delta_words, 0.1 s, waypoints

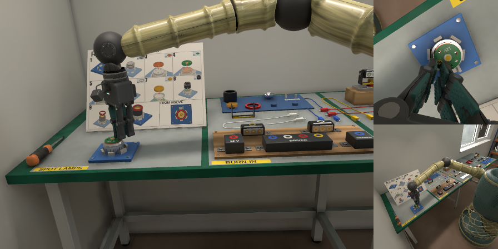R -202 304 782, 0 100 0, -66 0 75, 8. Base. Camera 367, -3 35 93, 100 7 0

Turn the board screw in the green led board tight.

R right 4 up 1 near 10 cw 31 close 1 B500500500
